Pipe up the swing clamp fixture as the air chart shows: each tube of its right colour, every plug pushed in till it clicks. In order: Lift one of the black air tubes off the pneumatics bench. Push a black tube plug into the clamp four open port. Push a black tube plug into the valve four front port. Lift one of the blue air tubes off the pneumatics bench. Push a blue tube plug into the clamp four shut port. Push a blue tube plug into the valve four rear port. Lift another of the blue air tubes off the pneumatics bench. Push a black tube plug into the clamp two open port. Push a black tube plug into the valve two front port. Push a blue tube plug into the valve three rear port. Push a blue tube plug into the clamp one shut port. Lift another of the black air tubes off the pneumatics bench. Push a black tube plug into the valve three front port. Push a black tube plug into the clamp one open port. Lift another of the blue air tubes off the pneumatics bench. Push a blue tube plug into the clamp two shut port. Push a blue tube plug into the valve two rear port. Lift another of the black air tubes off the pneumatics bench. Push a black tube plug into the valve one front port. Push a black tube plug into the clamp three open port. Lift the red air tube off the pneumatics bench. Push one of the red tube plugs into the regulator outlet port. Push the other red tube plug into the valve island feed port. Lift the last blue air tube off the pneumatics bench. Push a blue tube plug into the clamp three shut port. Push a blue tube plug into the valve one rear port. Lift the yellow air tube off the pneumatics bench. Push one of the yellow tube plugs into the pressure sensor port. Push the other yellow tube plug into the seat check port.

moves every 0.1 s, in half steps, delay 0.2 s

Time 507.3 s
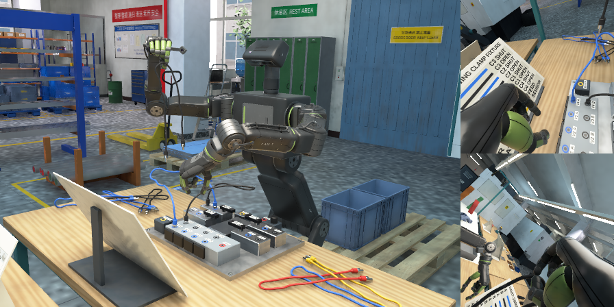C513 R445505613513570430527429435000t517534607i519550608m507545563r490543556l478542551e422551704 L477595543503595531600500490015t515474624i515432626m506457574r490460566l479461560e562560564

R504484501
hold
hold
hold
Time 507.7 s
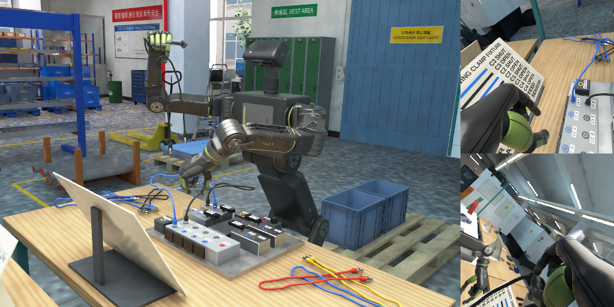C513 R445503613513570430527429435000t517534607i519550608m507545563r490543556l478542551e422549703 L477595543503595531600500490015t515474624i515432626m506457574r490460566l479461560e562560564

hold
R501498503
hold
hold
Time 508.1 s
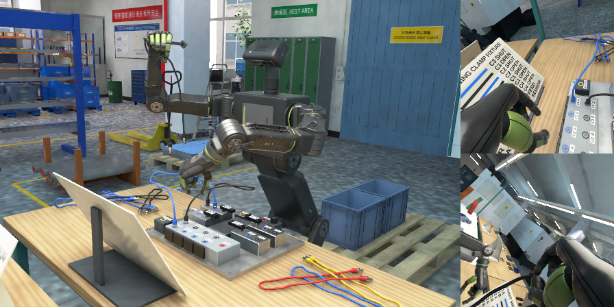C513 R445503613513570430527429435000t517534607i519550608m507545563r490543556l478542551e422549703 L477595543503595531600500490015t515474624i515432626m506457574r490460566l479461560e562560564

hold
hold
hold
hold
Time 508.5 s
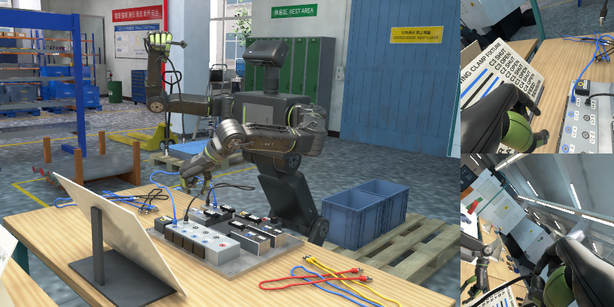C513 R445503613513570430527429435000t517534607i519550608m507545563r490543556l478542551e422549703 L477595543503595531600500490015t515474624i515432626m506457574r490460566l479461560e562560564

hold
hold
hold
hold
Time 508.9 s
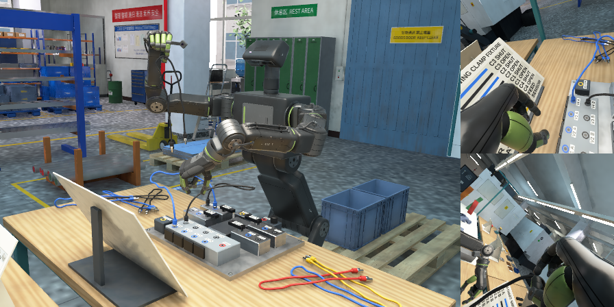C513 R445503613513570430527429435000t517534607i519550608m507545563r490543556l478542551e422549703 L477595543503595531600500490015t515474624i515432626m506457574r490460566l479461560e562560564

hold
hold
hold
hold
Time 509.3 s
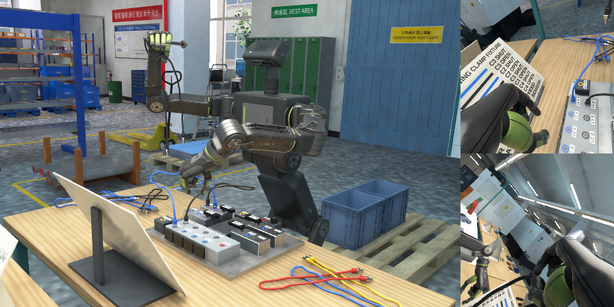C513 R445503613513570430527429435000t517534607i519550608m507545563r490543556l478542551e422549703 L477595543503595531600500490015t515474624i515432626m506457574r490460566l479461560e562560564

hold
hold
hold
hold
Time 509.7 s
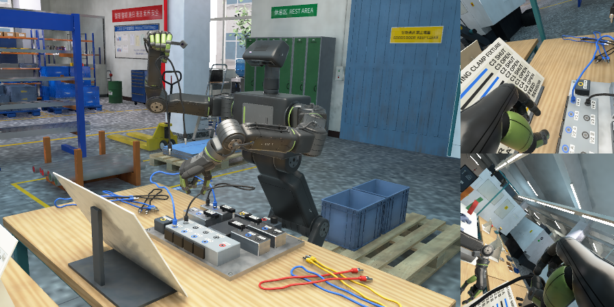C513 R445503613513570430527429435000t517534607i519550608m507545563r490543556l478542551e422549703 L477595543503595531600500490015t515474624i515432626m506457574r490460566l479461560e562560564

hold
hold
hold
hold
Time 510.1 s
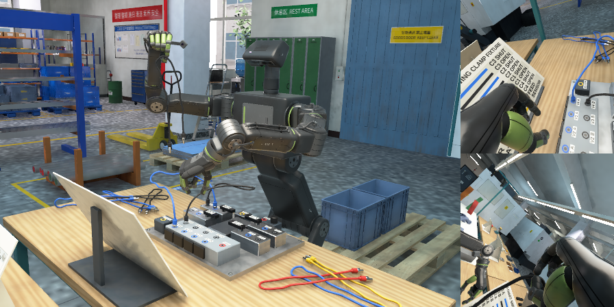C513 R445503613513570430527429435000t517534607i519550608m507545563r490543556l478542551e422549703 L477595543503595531600500490015t515474624i515432626m506457574r490460566l479461560e562560564

hold
hold
hold
hold
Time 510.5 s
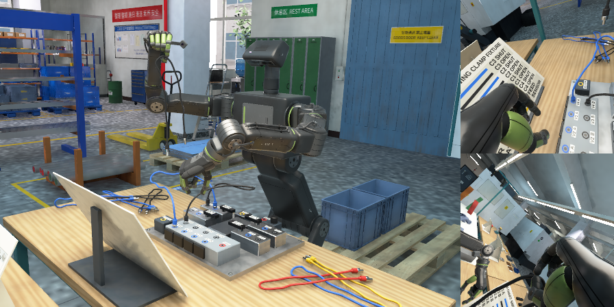C513 R445503613513570430527429435000t517534607i519550608m507545563r490543556l478542551e422549703 L477595543503595531600500490015t515474624i515432626m506457574r490460566l479461560e562560564

hold
hold
hold
hold
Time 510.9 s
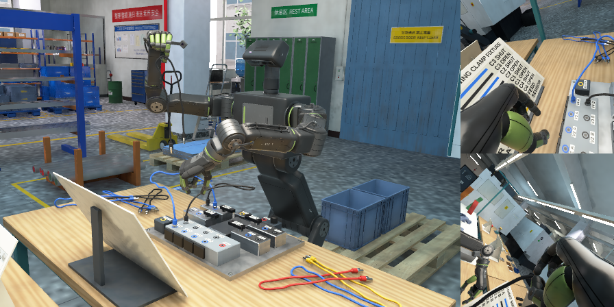C513 R445503613513570430527429435000t517534607i519550608m507545563r490543556l478542551e422549703 L477595543503595531600500490015t515474624i515432626m506457574r490460566l479461560e562560564

hold
hold
hold
hold
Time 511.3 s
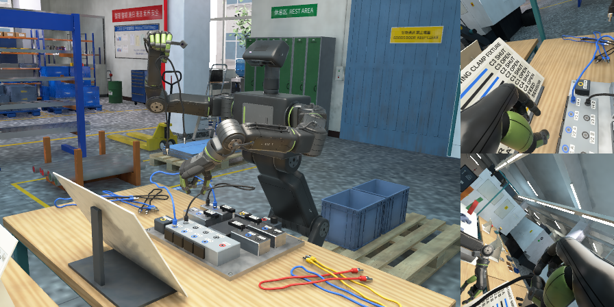C513 R445503613513570430527429435000t517534607i519550608m507545563r490543556l478542551e422549703 L477595543503595531600500490015t515474624i515432626m506457574r490460566l479461560e562560564

hold
hold
hold
hold
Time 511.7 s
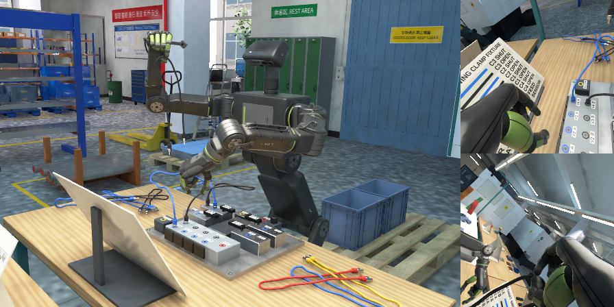C513 R445503613513570430527429435000t517534607i519550608m507545563r490543556l478542551e422549703 L477595543503595531600500490015t515474624i515432626m506457574r490460566l479461560e562560564

hold
hold
hold
hold
